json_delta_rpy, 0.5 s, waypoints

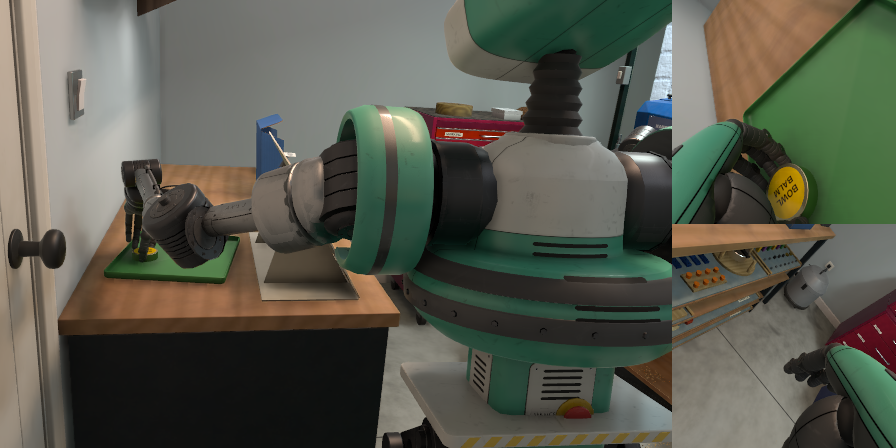R 420 -282 995, 2 -6 -100, 94 35 0, 96, tips 15 -12 123, 21 105 125, 4 106 126, -13 107 122, -28 103 103. L 635 560 861, 0 15 -99, -100 1 1, 46, tips 15 -17 124, 21 -79 125, 4 -78 125, -12 -71 121, -28 -74 109. Base. Camera -586 352 1303, 95 -16 -28, -14 -99 8

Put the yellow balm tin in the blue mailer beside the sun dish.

{"right": {"position": {"x": -0.2, "y": 0.0, "z": 0.1}, "grip": 0.99, "thumb": {"thumb_x": 0.0, "thumb_y": -0.3, "thumb_z": 0.9}, "index": {"index_x": 0.1, "index_y": 1.2, "index_z": -0.1}, "ring": {"ring_x": 0.0, "ring_y": -0.2, "ring_z": 0.0}, "little": {"little_x": -0.5, "little_y": 2.4, "little_z": -2.1}}, "left": {"position": {"x": -10.8, "y": -8.3, "z": 35.1}, "grip": 0.33, "thumb": {"thumb_x": 2.6, "thumb_y": -33.8, "thumb_z": -10.2}, "index": {"index_x": -0.8, "index_y": 21.8, "index_z": -4.9}, "middle": {"middle_x": 0.0, "middle_y": 12.7, "middle_z": -3.0}, "ring": {"ring_x": 0.0, "ring_y": 0.1, "ring_z": 0.0}, "little": {"little_x": 0.1, "little_y": 0.2, "little_z": 0.0}}}
